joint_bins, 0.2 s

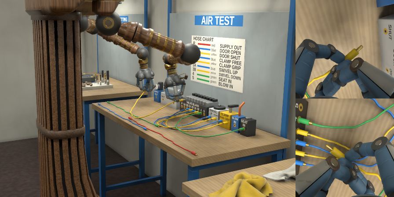R joints 22 71 -100 99 62 -99 -70, 617 -42 110, 7 -29 -95, -86 47 -21, 0, tips 0 35 115, 12 1 157, 1 -7 140, -10 2 156. L joints 65 88 -117 113 64 -65 -92, 618 388 109, 17 10 -98, 84 50 20, 0, tips 0 -36 115, 11 -2 158, 0 6 140, -12 -2 158. Torso joints 464. Base. Camera -643 -2087 628, 45 87 -20, 89 -46 0

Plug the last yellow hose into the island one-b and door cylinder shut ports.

107 131 130 106 130 135 104 0 128 128 128 128 128 128 128 128 128 128 128 128 123 128 126 115 133 139 96 0 128 128 128 128 128 128 128 128 128 128 128 128 128 128 128 128
